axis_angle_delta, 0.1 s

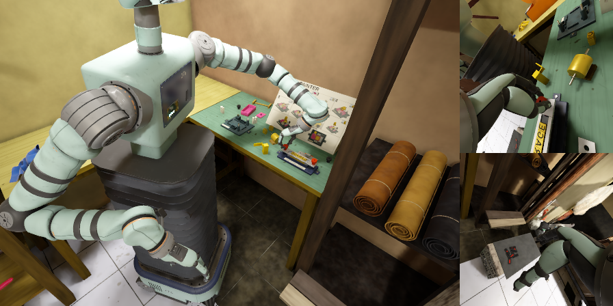R 242 -321 65, 0 0 -100, 100 0 0, 81, tips 13 -10 103, 18 89 104, 3 90 105. L 416 305 57, 0 -1 -100, 94 35 -1, 10, tips 24 -28 103, 21 -53 105, 4 -48 104. Base. Camera 439 -581 725, -23 73 -64, 95 30 0

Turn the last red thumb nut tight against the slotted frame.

right position: 0.0 0.0 0.0; rotation: -0.66 -0.75 0.03 0.1
left position: -0.1 0.2 0.0; rotation: 0.96 -0.15 -0.23 0.5; gripper: 1.2; thumb: -0.1 0.1 0.0; index: 0.0 -0.1 0.0; middle: 0.0 -0.2 0.0
base: 0.0 0.0 0.0
